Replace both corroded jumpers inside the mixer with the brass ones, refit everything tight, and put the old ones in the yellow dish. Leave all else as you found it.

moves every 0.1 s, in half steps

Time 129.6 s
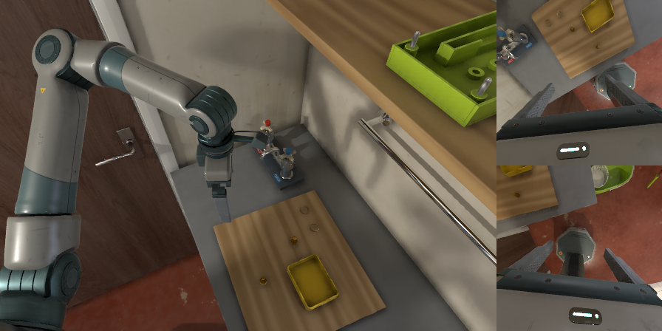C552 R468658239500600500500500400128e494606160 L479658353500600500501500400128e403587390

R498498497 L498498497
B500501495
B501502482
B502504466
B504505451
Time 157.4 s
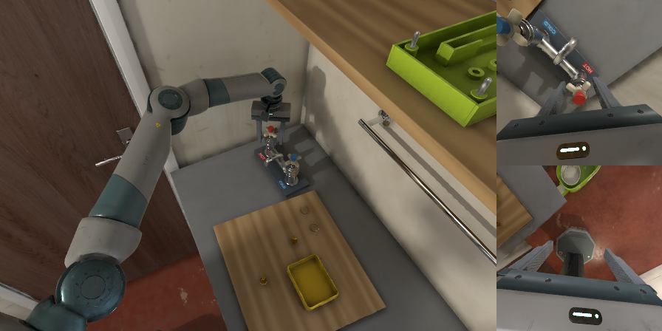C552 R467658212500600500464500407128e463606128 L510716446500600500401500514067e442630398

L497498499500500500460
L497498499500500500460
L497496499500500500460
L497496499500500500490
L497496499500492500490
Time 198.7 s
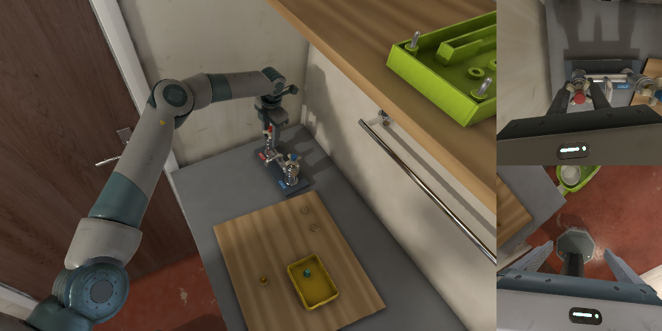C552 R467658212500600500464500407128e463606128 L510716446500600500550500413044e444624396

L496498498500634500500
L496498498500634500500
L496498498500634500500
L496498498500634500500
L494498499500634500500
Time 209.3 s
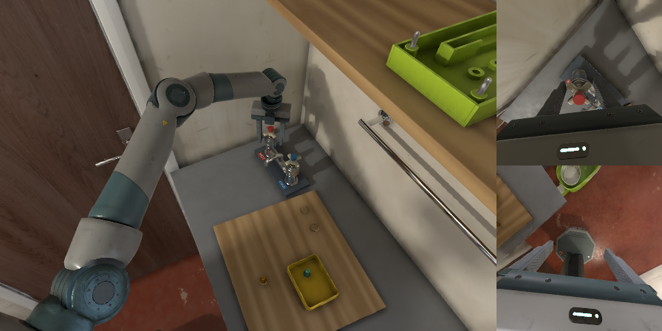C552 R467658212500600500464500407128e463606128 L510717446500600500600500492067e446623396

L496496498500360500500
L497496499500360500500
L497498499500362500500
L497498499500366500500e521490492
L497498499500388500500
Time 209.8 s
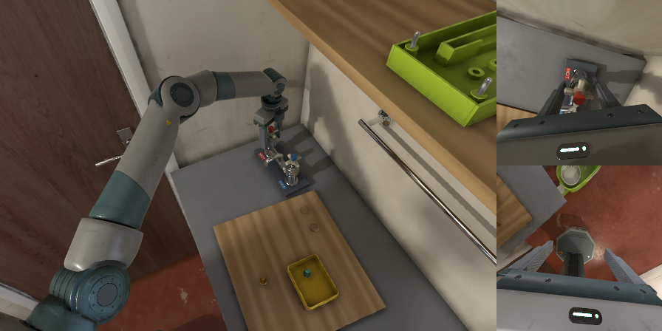C552 R467658212500600500464500407128e463606128 L510717446500600500559501581067e448620394

L497496499502418499500
L499496498502452499500
hold
hold
L496498498500500500460
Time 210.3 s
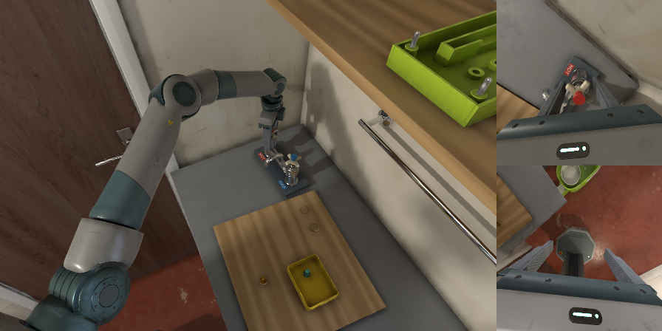C552 R467658212500600500464500407128e463606128 L510716446500600500534500594067e449618394

L496498498500500500460
L496496498500500500460
L497496499500500500490
L497496499500508500490
L497496499500546500490
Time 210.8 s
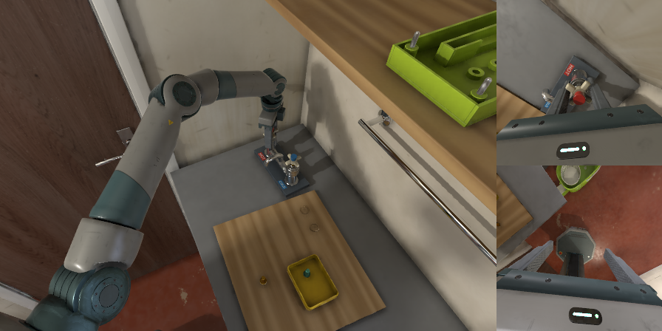C552 R467658212500600500464500407128e463606128 L510717446500600500537500593044e449618394

L497496499500590500500
L497496499500622500500
L497498499500634500500
L497498499500638500500
L497498499500640500500
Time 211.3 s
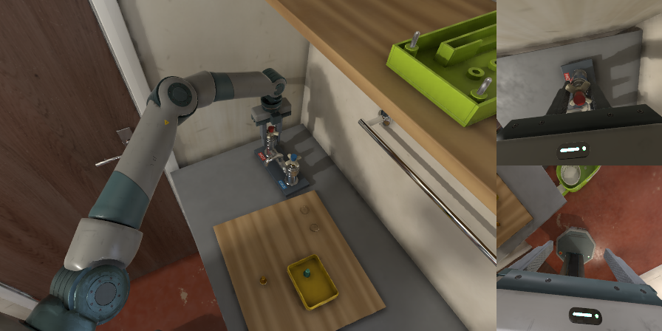C552 R467658212500600500464500407128e463606128 L510717446500600500596500529044e447621395

L497498499500640500500
L497498499500640500500
L497498499500638500500
L497498499500638500500
L497498499500640500500
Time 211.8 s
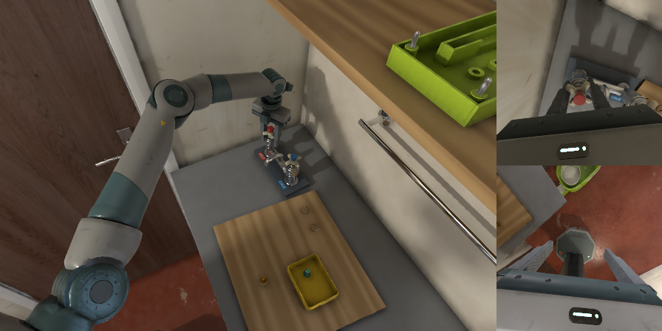C552 R467658212500600500464500407128e463606128 L510717446500600500574500433044e445624396

L497498499500640500500
L497498499500640500500
L497498499500640500500
L497498499500640500500
L497498499500640500500
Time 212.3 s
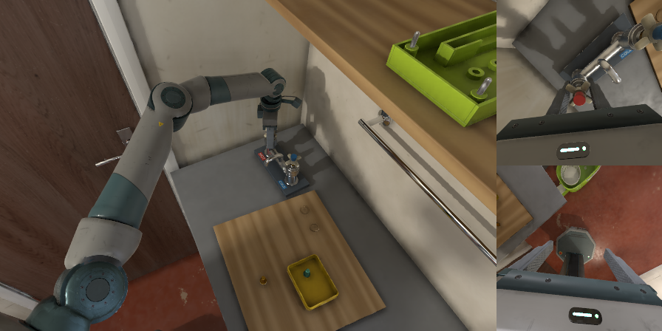C552 R467658212500600500464500407128e463606128 L510717446500600500480500402044e443627397

L497498499500638500500
L497498499500638500500
L496498498500640500500
L496498498500640500500
L496498498500640500500
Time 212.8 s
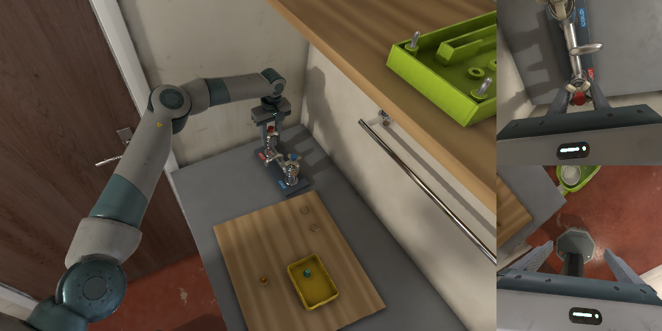C552 R467658212500600500464500407128e463606128 L510717446500600500406500467044e442629397

L496498498500634500500
L496498498500612500500
L496498498500582500500
L496498498500548500500
hold
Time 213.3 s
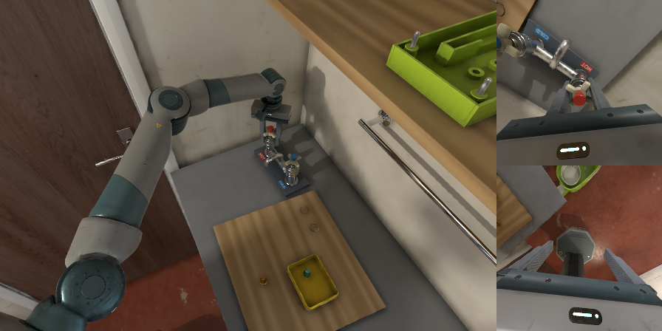C552 R467658212500600500464500407128e463606128 L510717446500600500405500532044e442630398

L497498499500508500500
hold
hold
hold
L496498498500500500523
hold
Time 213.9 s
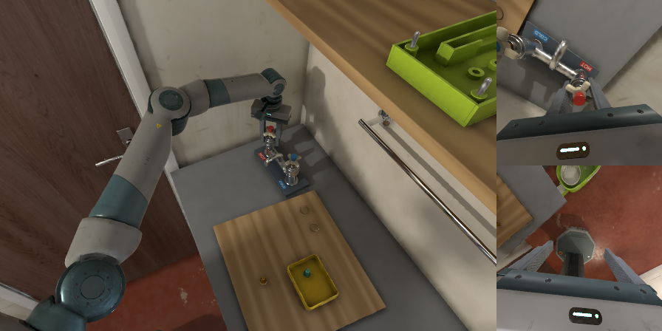C552 R467658212500600500464500407128e463606128 L510717446500600500406500534058e442630398

hold
L499496498
L499496498502474499500
L499496498502430499500
L497496499500392500500
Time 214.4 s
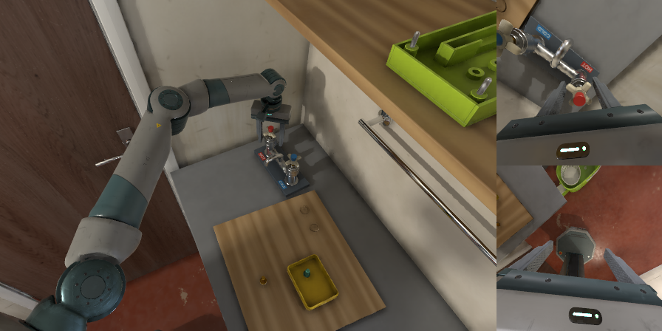C552 R467658212500600500464500407128e463606128 L510717446500600500402500520067e442630398

L497496499500370500500
L497498499500364500500
L496498498500362500500e511488495
L496496498500360500500
L496496498500360500500
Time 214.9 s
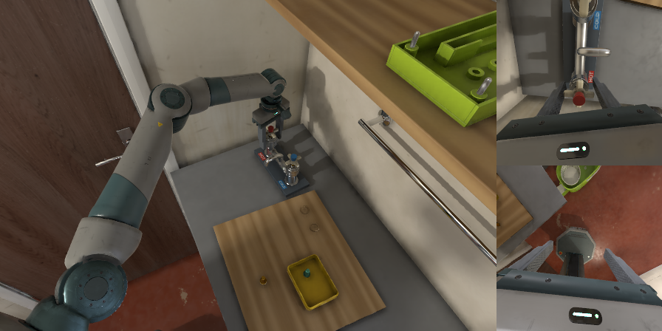C552 R467658212500600500464500407128e463606128 L510717446500600500430500429067e443627397

L497496499500360500500
L499498498500362500500
L499498498500362500500
L499498498500362500500
L497496499500360500500
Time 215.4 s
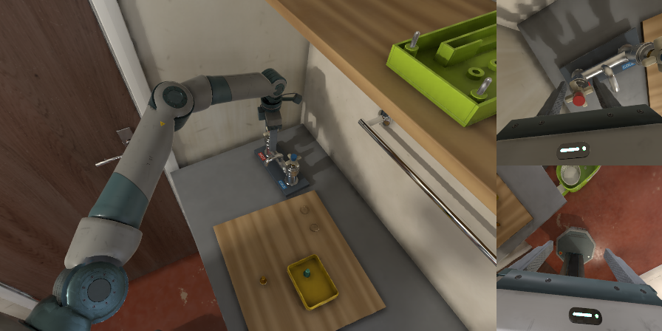C552 R467658212500600500464500407128e463606128 L510717446500600500525500403067e444626397

L497496499500360500500
L496496498500360500500
L496498498502362499500
L496498498502362499500
L499498498500362500500
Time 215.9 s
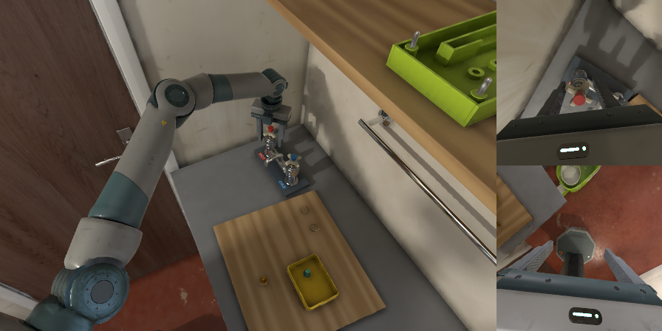C552 R467658212500600500464500407128e463606128 L510717446500600500596500472067e445623396

L499496498499360498500e517490494
L499496498499360498500
L496496498500360500500
L496496498500362500500
L497496499500376500500
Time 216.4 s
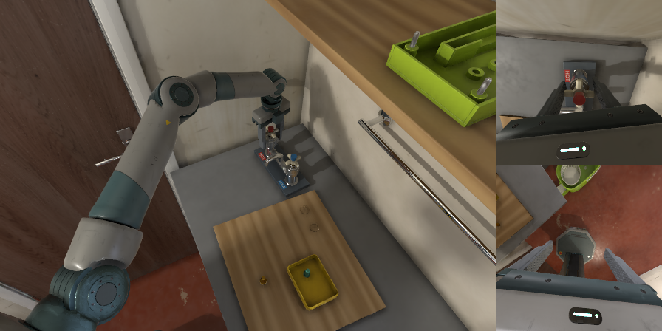C552 R467658212500600500464500407128e463606128 L510717446500600500573500568067e448620395

L497496499502402499500
L497498499502436499500
L497498499500466500500
hold
hold
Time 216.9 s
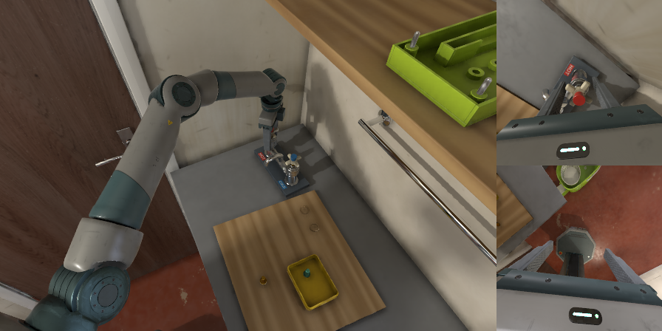C552 R467658212500600500464500407128e463606128 L510717446500600500534500594067e449619394

L498496497500500500460
L496496498502500499460
L496496498502500499460
L497496499502500499490
L497496499500526500490
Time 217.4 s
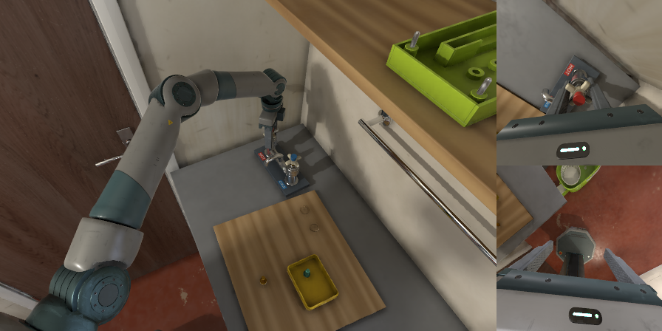C552 R467658212500600500464500407128e463606128 L510717446500600500534500594044e449619394

L497496499500570500490
L497496499502608499500
L497496499500630500500
L497496499500636500500
L497496499499638498500
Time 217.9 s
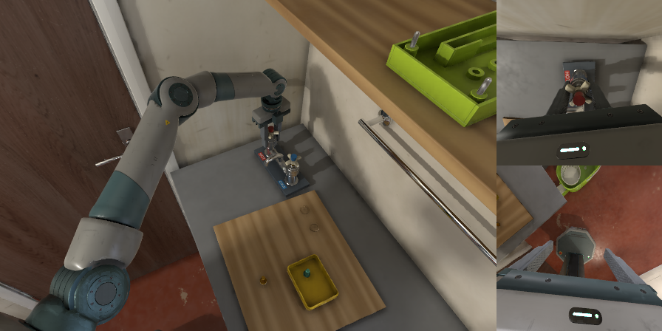C552 R467658212500600500464500407128e463606128 L510717446500600500588500548044e447621395

L497496499499640498500
L497496499499640498500
L497496499500640500500
L497496499500640500500
L497496499500640500500
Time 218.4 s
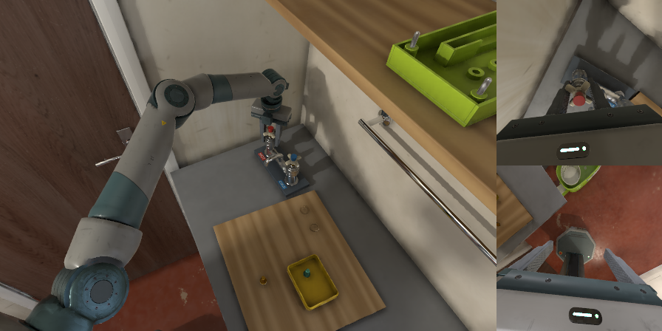C552 R467658212500600500464500407128e463606128 L510717446500600500586500449044e445624396

L497496499500638500500
L497496499500638500500
L497496499500640500500
L497496499500640500500
L497498499500640500500
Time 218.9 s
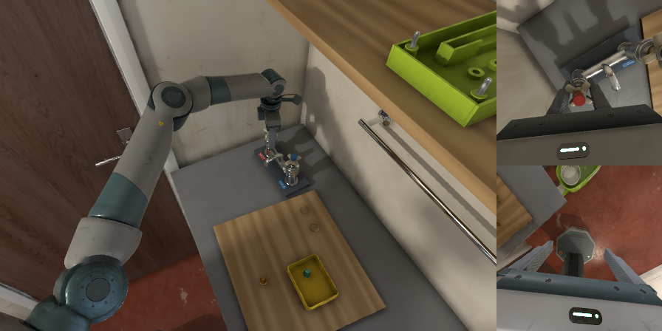C552 R467658212500600500464500407128e463606128 L510717446500600500501500400044e443626397

L497498499500640500500
L497498499500640500500
L497498499500638500500
L496498498500638500500
L496498498500640500500
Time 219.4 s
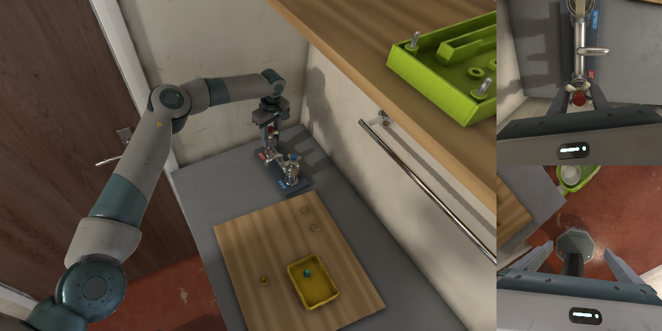C552 R467658212500600500464500407128e463606128 L510717446500600500415500448044e442629397

L496498498500640500500
L496498498500626500500
L496496498500598500500
L496496498500566500500
L496496498500536500500
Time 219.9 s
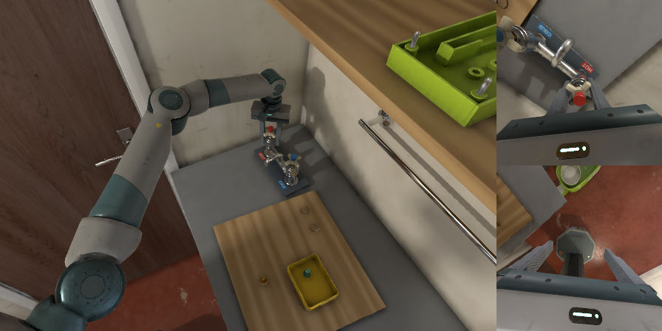C552 R467658212500600500464500407128e463606128 L510717446500600500404500527043e442630398

hold
hold
hold
hold
L497496499500504500523
hold
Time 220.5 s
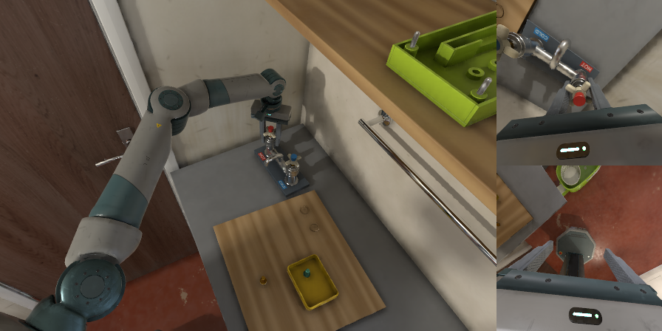C552 R467658212500600500464500407128e463606128 L510717446500600500405500532048e442630398

hold
hold
L498486497
L498462497
L496432498
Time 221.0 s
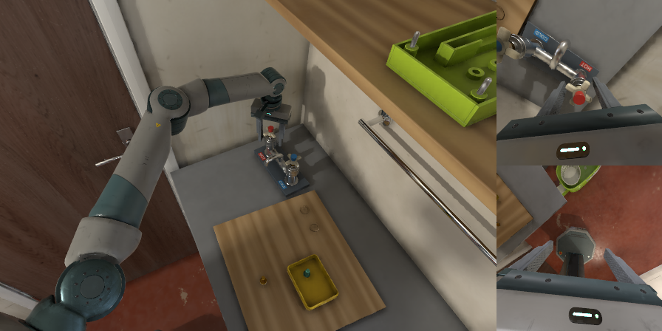C552 R467658212500600500464500407128e463606128 L510715446500600500406500534066e441630398

L496404498
L500390493e497470495
L506388480
L516408457
L531440429
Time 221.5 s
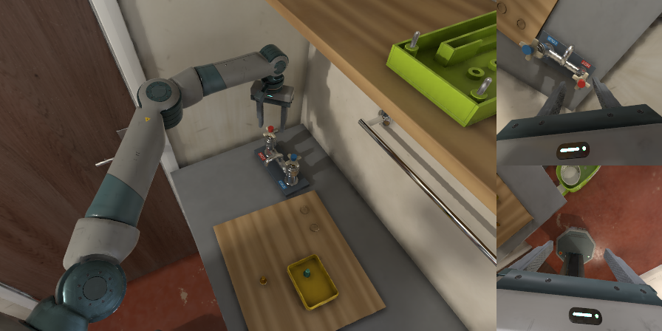C552 R467658212500600500464500407128e463606128 L511694443500600500406500534066e439623397

L541472406
L548490395
L546496393
L546498396
L540500409
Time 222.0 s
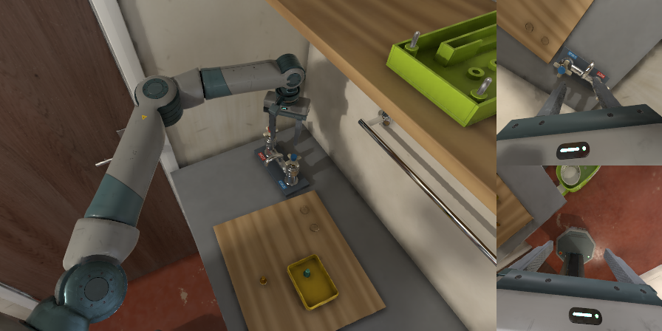C552 R467658212500600500464500407128e463606128 L521691423500600500406500534066e439621397

L532504426
L522506448
L510504470500498500500
hold
hold
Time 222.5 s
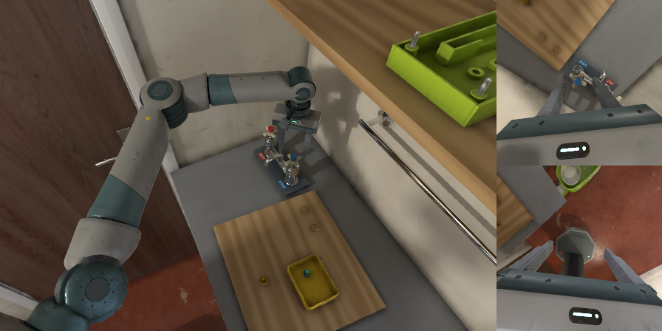C552 R467658212500600500464500407128e463606128 L526692412500600500406500533066e442623397

hold
hold
L504528502
L508560505499498498500
L508586505500496500500
L504590502500494500500
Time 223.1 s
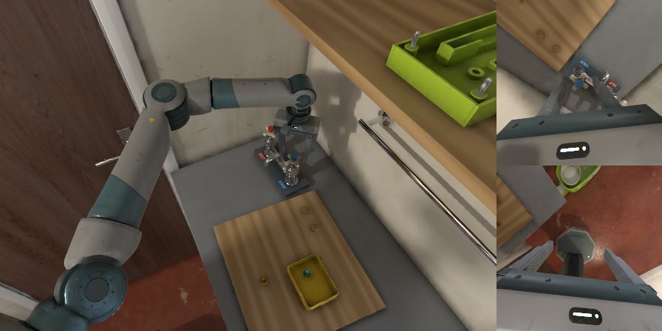C552 R467658212500600500464500407128e463606128 L527701413500600500405500532066e443625396

L498582501
L496568500501494497500
L497552499
L497538499501496497500
L499522498500498500500
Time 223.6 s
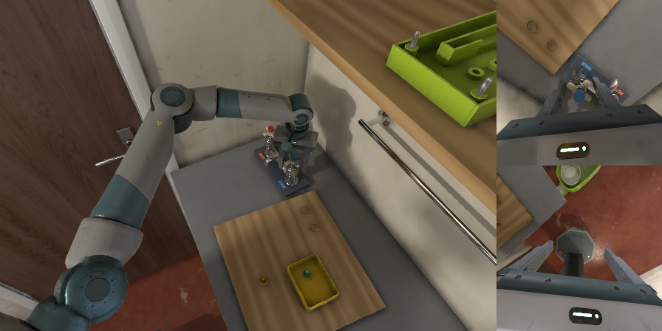C552 R467658212500600500464500407128e463606128 L527715413501600500404501529066e445627396

hold
hold
L497498499500500500460
L497498499500500500460
L497498499500500500460
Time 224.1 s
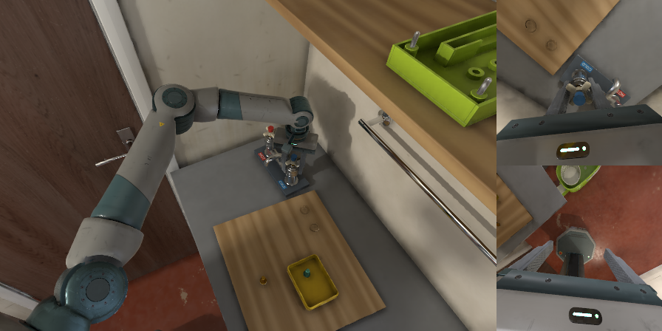C552 R467658212500600500464500407128e463606128 L527717413500600500404500528044e446628396

L497498499500500500490
L497498499500500500490
L497498499500500500490
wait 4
L497498499500452500500
L497498499500406500500
L497496499500372500500
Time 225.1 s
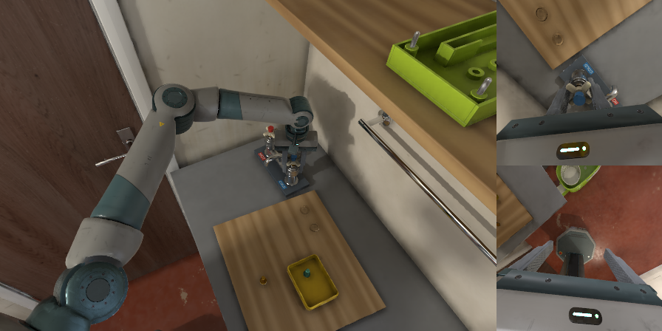C552 R467658212500600500464500407128e463606128 L527717413500600500400500497044e446627396

L499496498500362500500
L499496498500358500500
L499496498500358500500
L499496498500360500500
L499496498500360500500
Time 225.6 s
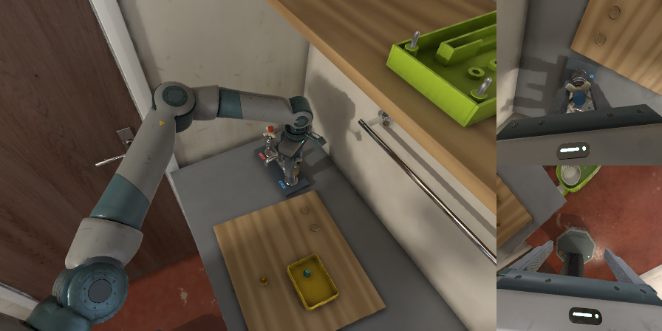C552 R467658212500600500464500407128e463606128 L527717413500600500452500412044e447626396

L499496498500360500500
L499496498500358500500
L499496498500358500500
L500496500500360500500
L500496500500360500500
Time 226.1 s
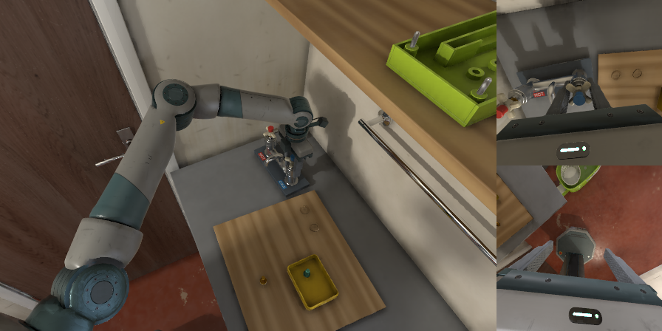C552 R467658212500600500464500407128e463606128 L527717413500600500552500414044e447624395

L500496500500360500500
L498496501500358500500e504504500
L498496501500358500500
L498496501500360500500
L498496501500360500500
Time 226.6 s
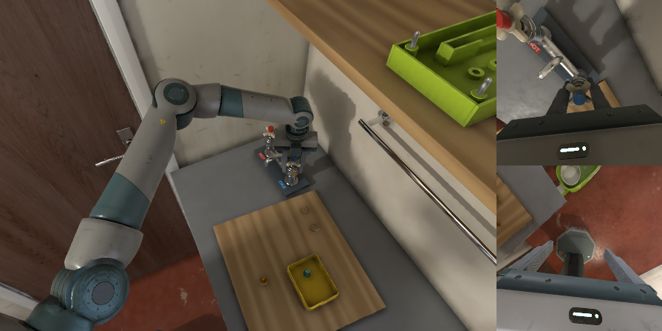C552 R467658212500600500464500407128e463606128 L527717413500600500600500501044e448623395

L498496501499360498500
L498496501499358498500
L498496501500358500500
L498496501500362500500
L497496499499374498500
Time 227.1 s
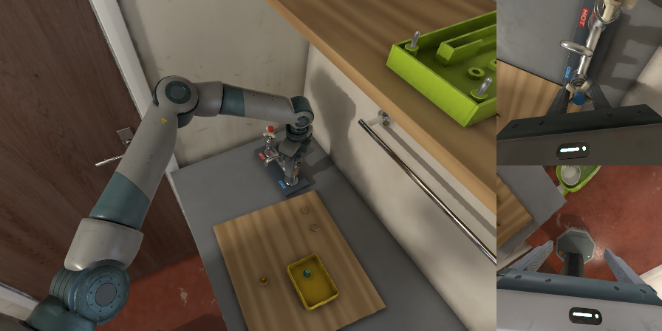C552 R467658212500600500464500407128e463606128 L527717413500600500550500587044e449620394

L497496499499394498500
L497496499500430500500
hold
hold
hold
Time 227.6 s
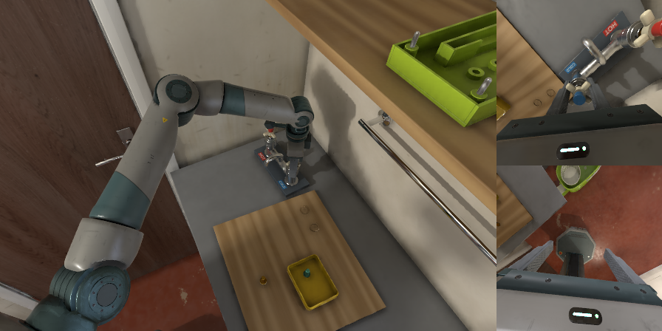C552 R467658212500600500464500407128e463606128 L527717413500600500513500599044e449619394

hold
L497496499500500500523
hold
hold
hold
L497498499500508500500
